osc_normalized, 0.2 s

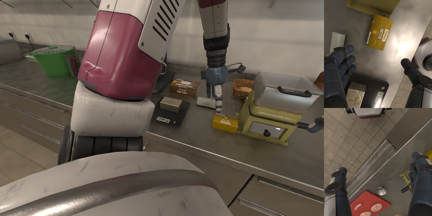R 455 68 267, 0 0 -100, 0 100 0, 126, tips 0 -75 145, 23 74 147, 0 74 147, -23 74 147. L 490 428 133, 17 -14 -98, -53 -85 3, 94, tips 0 58 145, 23 -54 147, 0 -54 147, -23 -54 147. Camera 113 81 434, 30 75 -59, 93 -37 0

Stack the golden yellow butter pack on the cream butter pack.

[0.000, 0.000, 0.000, 0.000, 0.000, 0.000, -1.00, 0.000, 0.000, 0.000, 0.000, 0.000, 0.000, 0.000, 0.000, 0.000, 0.000, 0.000, 0.000, 0.083, -0.052, -0.150, -0.028, -0.069, -0.206, -0.09, 0.000, -0.134, 0.004, 0.000, 0.069, 0.006, 0.000, 0.069, 0.006, 0.000, 0.069, 0.006]
